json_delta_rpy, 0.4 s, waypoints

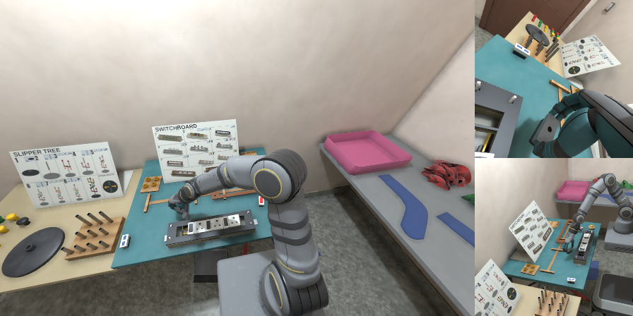R 389 325 73, 0 0 -100, 47 88 1, 42, tips 13 13 104, 18 67 105, 3 67 105. Base. Head -10 44. Camera 21 145 694, 71 -12 -69, -17 -98 0

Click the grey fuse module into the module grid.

{"arm": {"position": {"x": -19.2, "y": 0.9, "z": 33.7}, "rotation": {"roll": -0.5, "pitch": 0.2, "yaw": -14.6}, "grip": 0.33, "thumb": {"thumb_x": 1.1, "thumb_y": 17.9, "thumb_z": -3.1}, "index": {"index_x": -0.4, "index_y": -13.3, "index_z": -2.1}, "middle": {"middle_x": 0.0, "middle_y": -7.0, "middle_z": -1.2}}, "base": {"forward": 0.0, "left": -0.1, "turn_left": 0.0}}
